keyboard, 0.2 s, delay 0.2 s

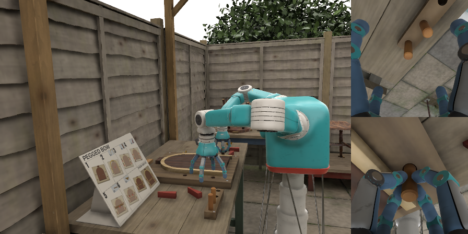R 274 485 1687, 1 100 -2, 99 -1 -12, 13, tips 0 -13 122, 13 0 122, 0 13 121, -13 0 122. L 111 390 1054, 0 100 0, 44 0 90, 123, tips 0 68 124, 68 0 124, 0 -68 124, -68 0 124. Base. Camera 557, -1 15 99, 100 4 0

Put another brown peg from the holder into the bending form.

R> r18 w1 z11 thumb 0 -6 0 index 6 0 0 middle 0 6 0 ring -6 0 0 L> d5 f11 w5 e4 x30 thumb 0 -3 0 index -8 0 0 middle 0 8 0 ring 8 0 0
